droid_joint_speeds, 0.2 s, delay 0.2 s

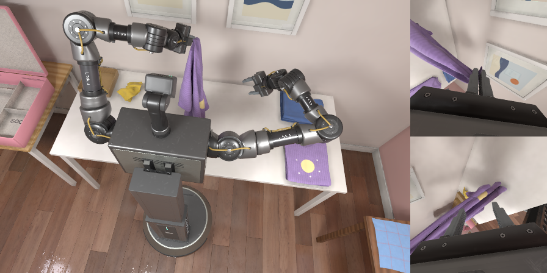R joints 134 77 -117 123 -55 24 5, 465 -335 1331, 34 58 -74, -45 -59 -67, 60. L joints 150 9 -101 109 -58 0 91, 511 -40 1546, 74 -34 -58, 56 -16 81, 4. Torso joints 938. Base. Camera -412 -193 2344, 48 3 -88, 13 -99 4

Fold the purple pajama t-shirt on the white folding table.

[-0.18, -0.10, -0.02, -0.06, 0.22, -0.05, -0.48, 0.45, -0.09, 0.31, 0.08, 0.11, 0.21, 0.07, -0.44, 1.00, 0.000, 0.000, 0.000, 0.00]
